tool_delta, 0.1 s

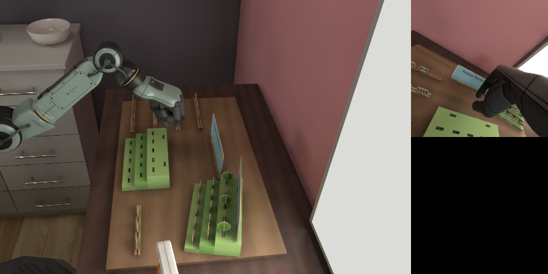R -83 654 878, 13 99 2, 99 -13 -9, 2, tips 19 41 149, 21 72 150, 8 53 90, -14 48 80. Base. Camera 797, 2 63 78, 100 -3 0

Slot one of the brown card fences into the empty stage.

R549497510500501500501t500500500i500500500m500500500r500500500 B500500500
